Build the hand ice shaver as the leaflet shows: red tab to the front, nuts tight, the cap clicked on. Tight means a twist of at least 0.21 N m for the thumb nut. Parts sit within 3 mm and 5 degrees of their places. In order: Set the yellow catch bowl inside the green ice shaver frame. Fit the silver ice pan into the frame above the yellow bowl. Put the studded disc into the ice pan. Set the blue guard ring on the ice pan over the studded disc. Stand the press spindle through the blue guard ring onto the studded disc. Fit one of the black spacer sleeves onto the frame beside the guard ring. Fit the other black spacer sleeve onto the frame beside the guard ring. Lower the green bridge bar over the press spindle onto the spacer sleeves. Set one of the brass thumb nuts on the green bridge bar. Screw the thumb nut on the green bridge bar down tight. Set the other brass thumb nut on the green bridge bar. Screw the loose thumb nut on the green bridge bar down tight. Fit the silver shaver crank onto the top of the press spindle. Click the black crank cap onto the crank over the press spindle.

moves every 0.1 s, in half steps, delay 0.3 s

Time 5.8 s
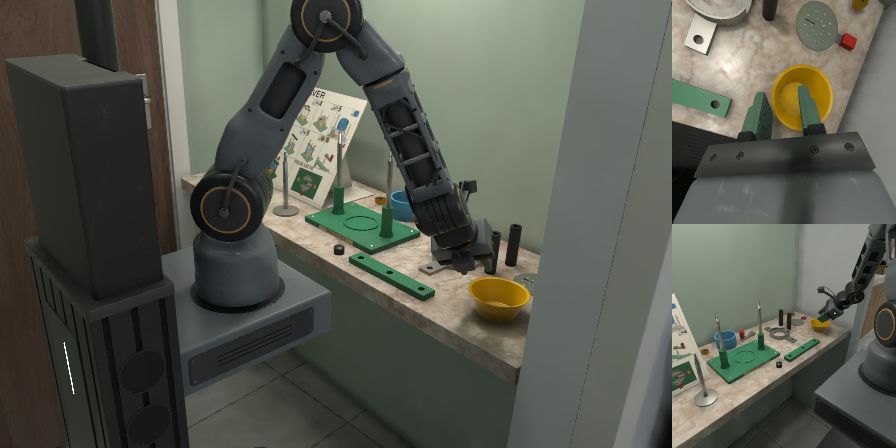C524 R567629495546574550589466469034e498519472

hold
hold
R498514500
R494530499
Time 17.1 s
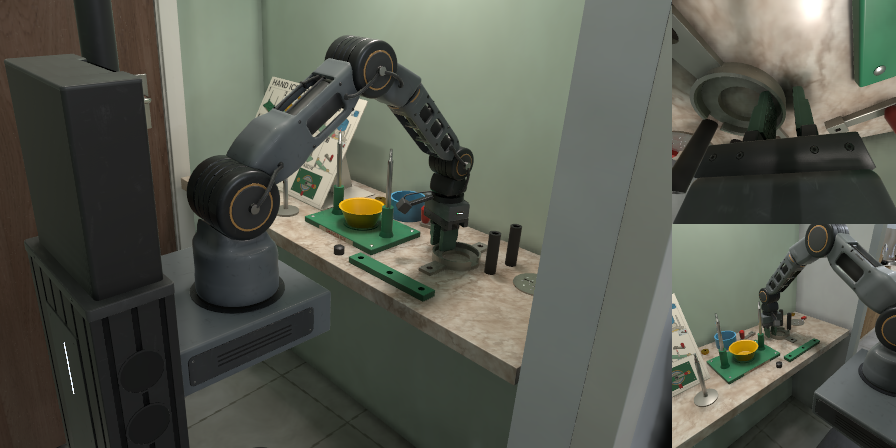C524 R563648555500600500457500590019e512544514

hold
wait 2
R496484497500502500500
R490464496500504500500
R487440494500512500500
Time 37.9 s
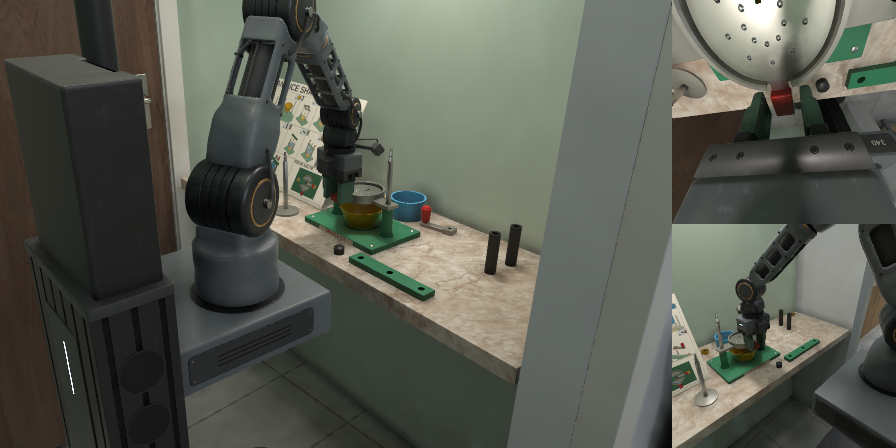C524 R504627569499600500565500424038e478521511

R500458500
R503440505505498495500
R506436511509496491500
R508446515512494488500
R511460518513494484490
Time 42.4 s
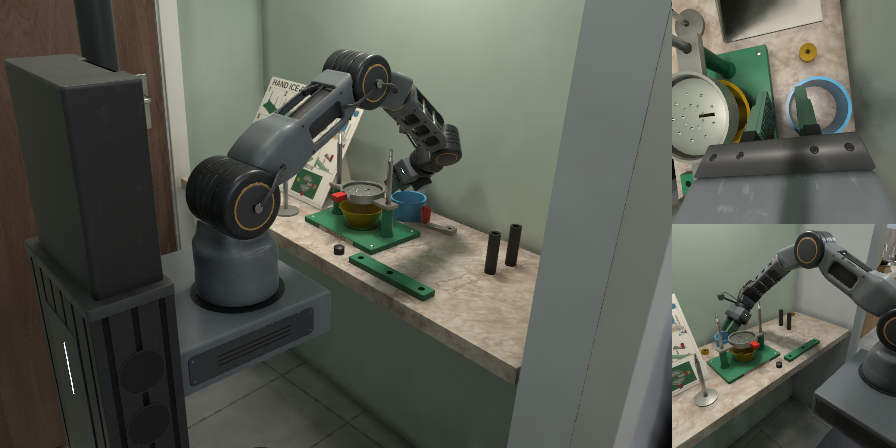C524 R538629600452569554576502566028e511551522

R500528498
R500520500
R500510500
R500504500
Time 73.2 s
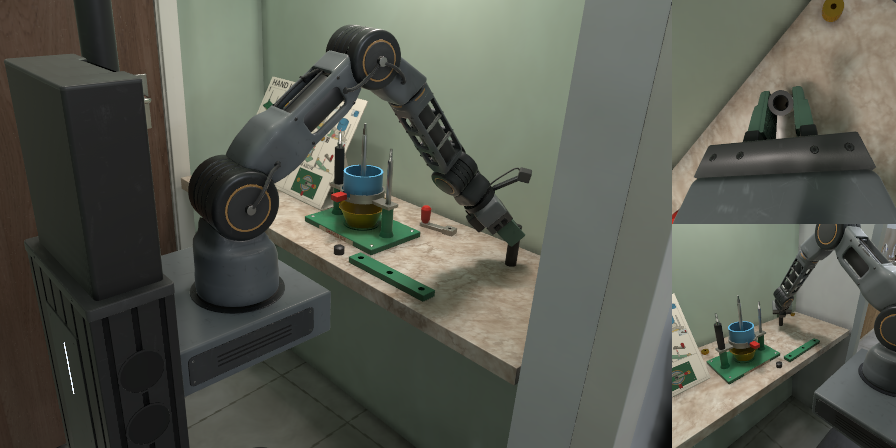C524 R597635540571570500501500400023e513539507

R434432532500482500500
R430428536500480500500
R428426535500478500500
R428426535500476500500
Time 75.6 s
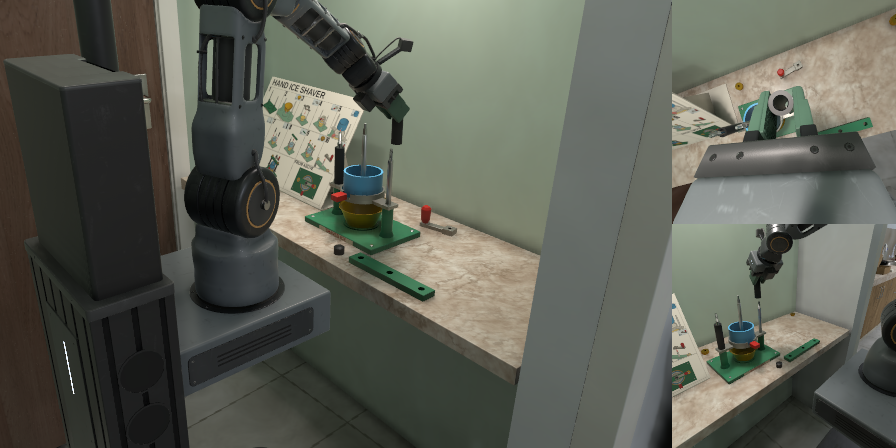C524 R534577567562570536551500414023e465511480

R500528500
R500528500
R500528500
R500532500
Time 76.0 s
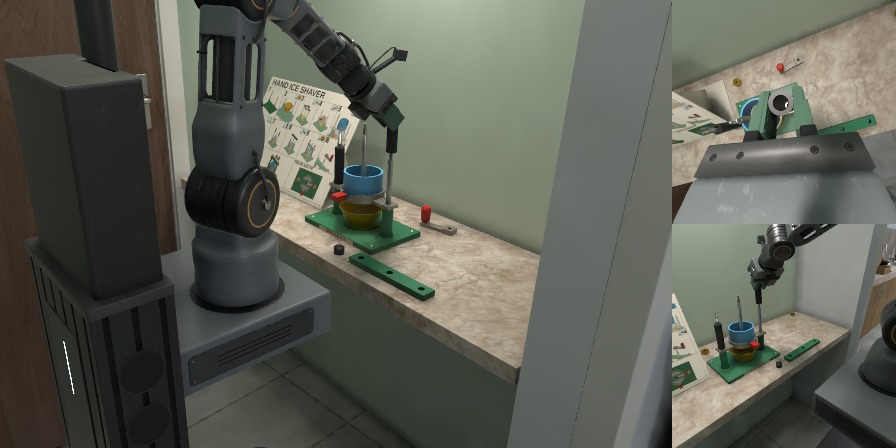C524 R533582566562570536551500414023e466511481

R500540500
R500554500
R500566500
R500568500
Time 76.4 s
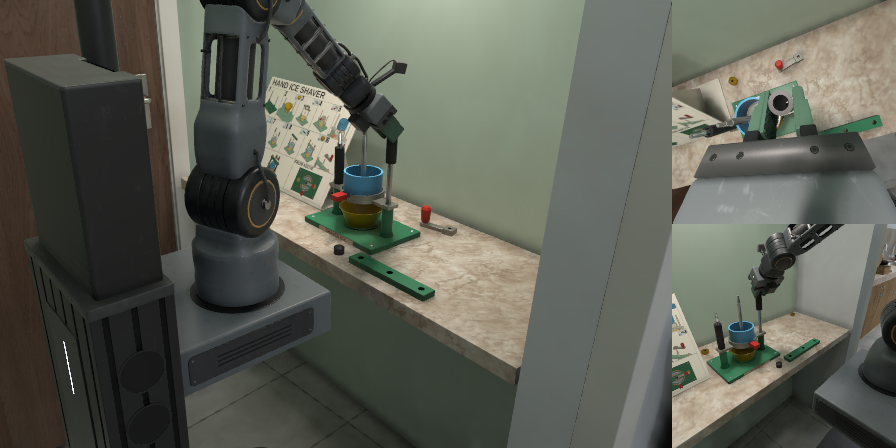C524 R533588566562570536551500414023e467511484

R500564500
R500550500
R500536500
R500524500
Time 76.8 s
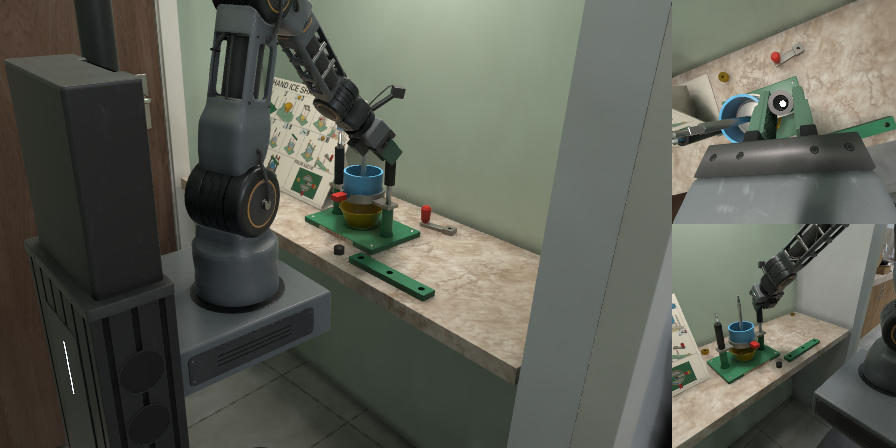C524 R532602566561570536551499414023e471513491

R500520500500500502516
hold
R500502500
hold
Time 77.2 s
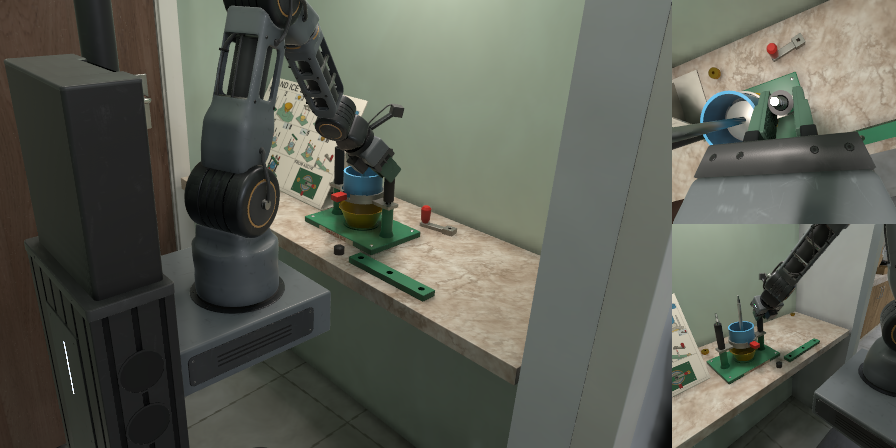C524 R532610566561570536551500414023e474514496

hold
hold
hold
hold
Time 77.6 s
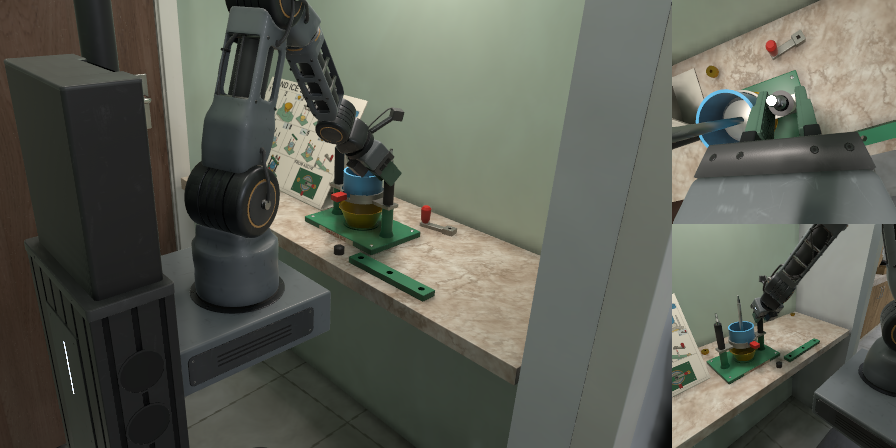C524 R532612566561571536551500414032e474515497

R500496500
R494484497
R487468492
R480452485500502500500
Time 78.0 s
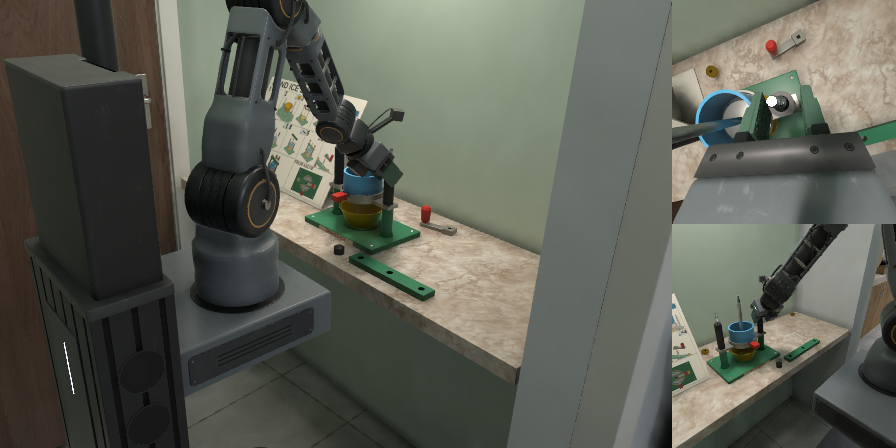C524 R532612566561571536551500414039e474515497

R475444480500506500500
R477454480500508500500
R481474479500510502500
R488496472500516502500
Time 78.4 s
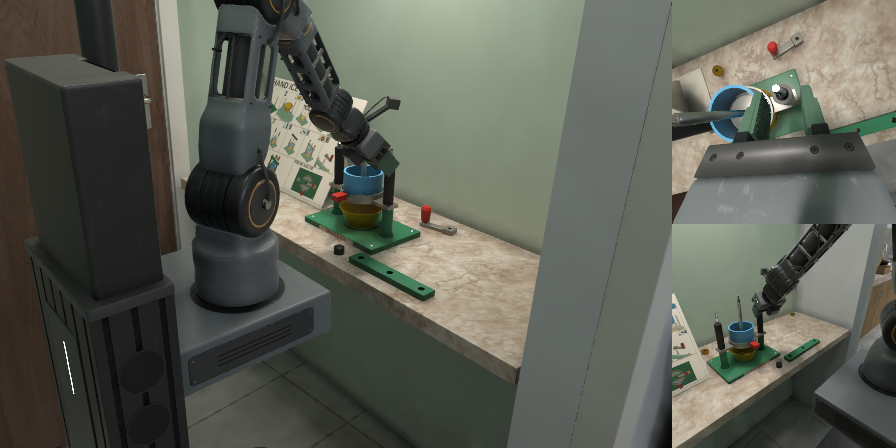C524 R529604564561571535550500413039e471513491

R491510464500524502519
R493520465500532502500
R497528465501536504500
R501532468501536504500
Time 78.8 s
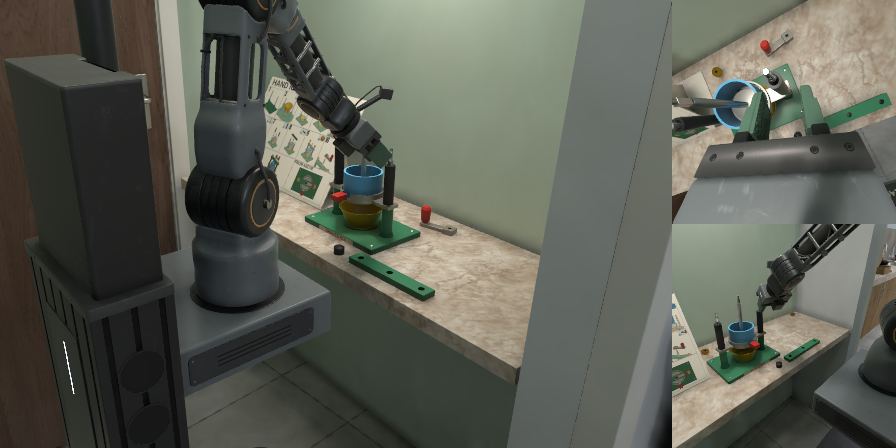C524 R526599558564571529541500409039e466511484

R501534468501536504500
R501534468499536504500
R501534468499536504500
R503534470499536504500
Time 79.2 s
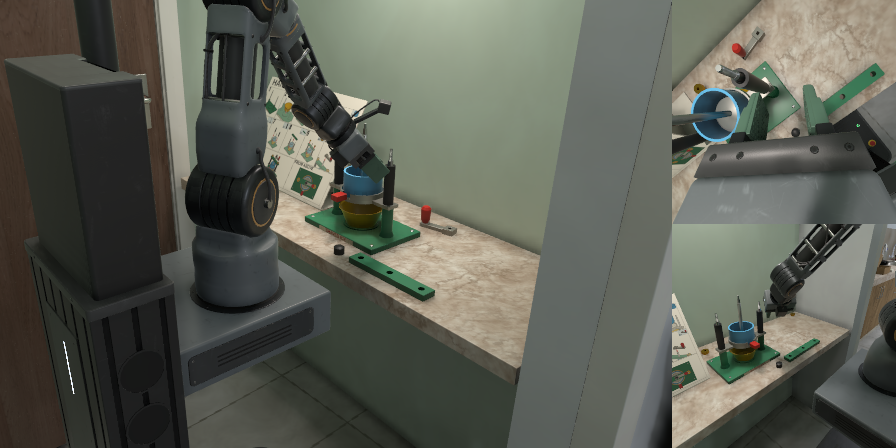C524 R525605550568573512515502401049e467511486

R502534472501536504500
R502536472501536504500
R503536470499534504500
R503534470500534502500
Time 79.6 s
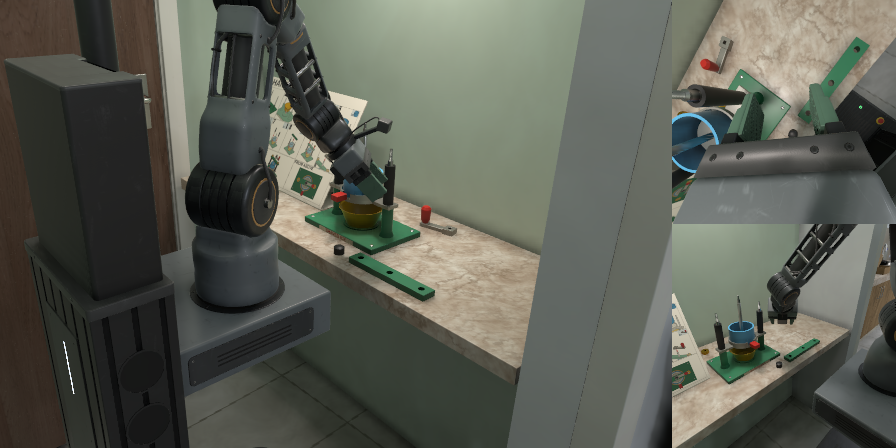C524 R526613544566575494488502401058e470513493

R502534472502536502500
R502534472501536504500
R503534470501536504500
R503534470499536504500
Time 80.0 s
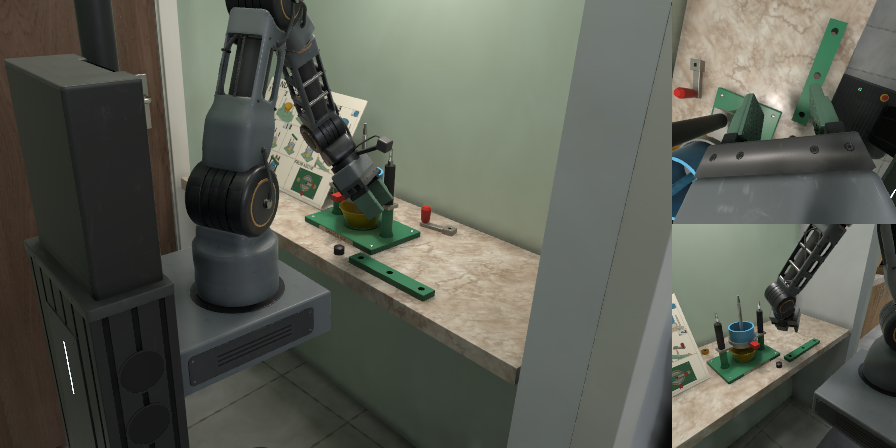C524 R526620537561576477462502407058e474516500

R503534470499534504500
R503538468501532504500
R506538464501530504500
R505532466500520502500
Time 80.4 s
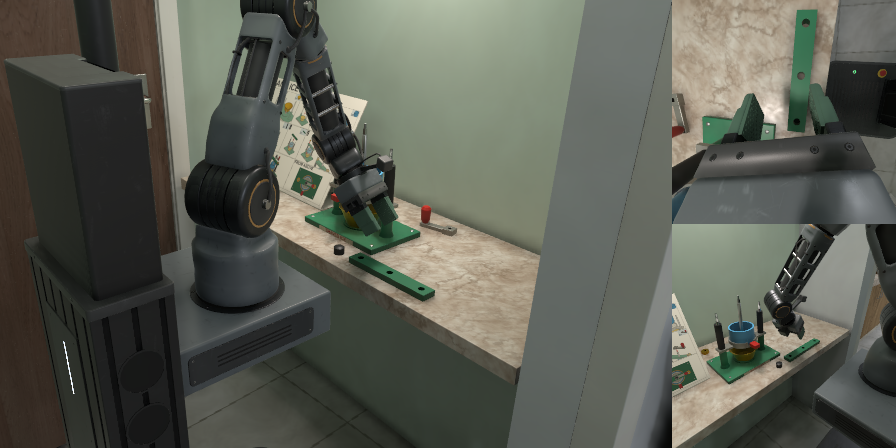C524 R527628531550578462439501421058e479519506

R504522474500510500500
R502512486
hold
hold
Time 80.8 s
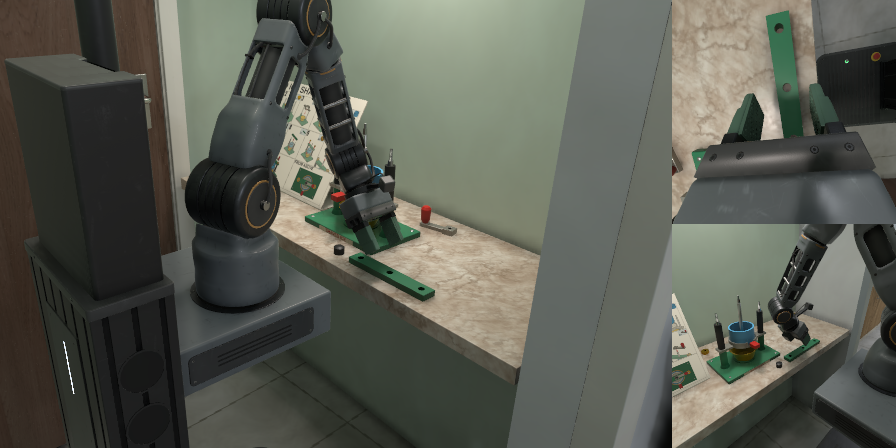C524 R528635524540579454425500434058e484523510

R500498500
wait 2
R502516500
R502530502500498500500
R501538504
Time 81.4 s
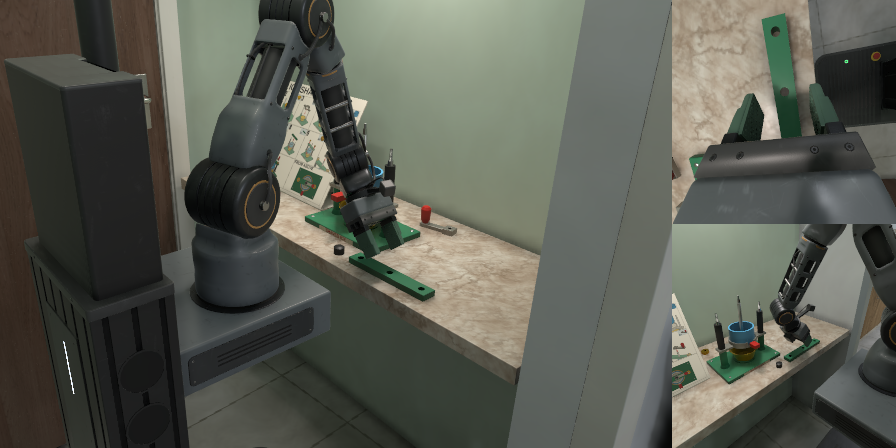C524 R528636523540579454425500434058e485523510

R500538502
R500532500
R500522500
R500512500
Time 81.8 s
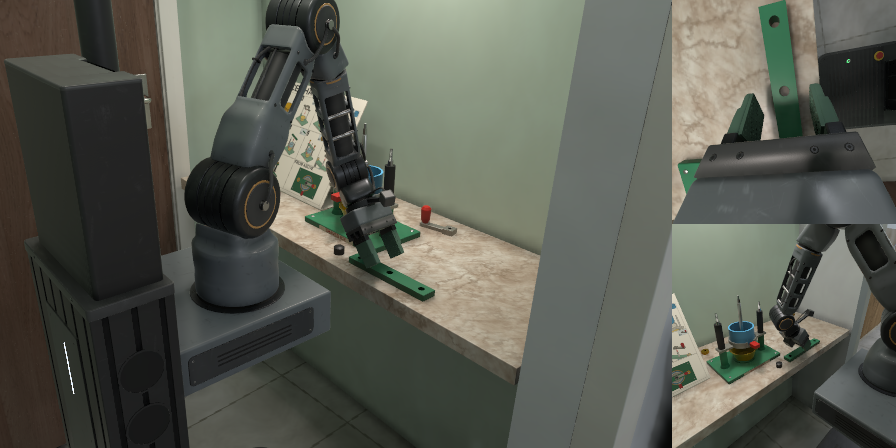C524 R528641523541579454425500434058e488526514

hold
hold
R500500500500500500460
R500500500500500500460
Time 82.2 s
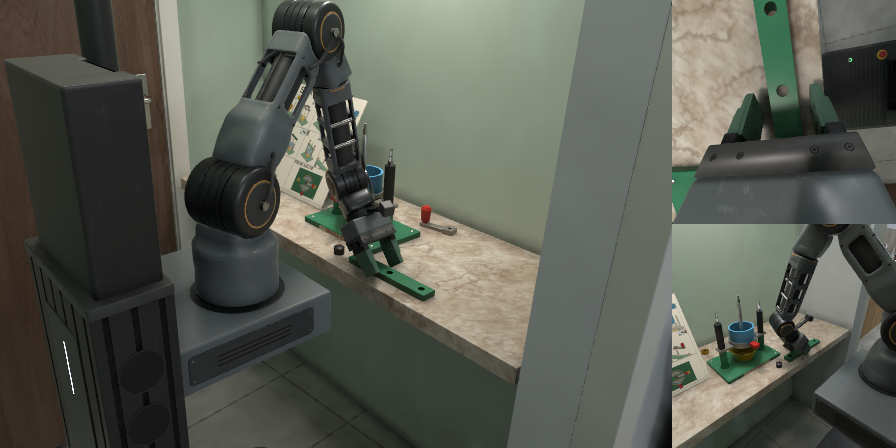C524 R528647523541579454425500434058e490530518

R500500500500500500460
hold
R500500500500500500460
R500500500500500500461
hold
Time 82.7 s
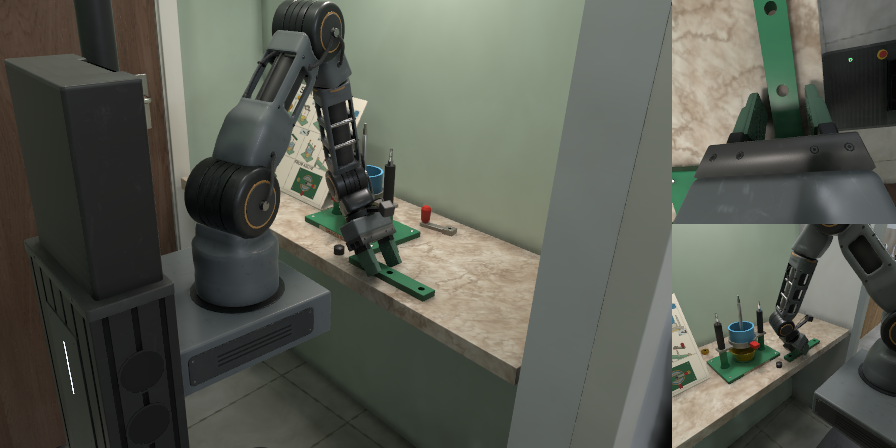C524 R528647523541579454425500434048e490530518

hold
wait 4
R499484504504502499500
R499468508509506495500
R498460512516516490500
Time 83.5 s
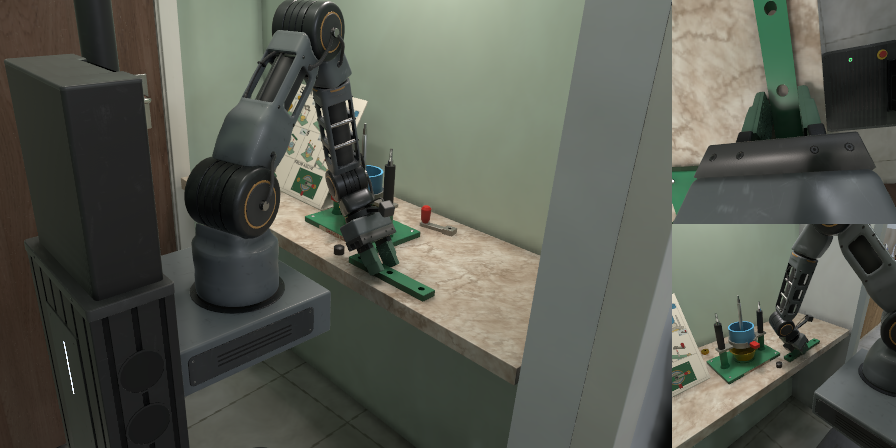C524 R528647523541579454425500434034e490530518

R498458516518524489500
R500462516518528489500
R498468516518530489500
R498474514518532491500
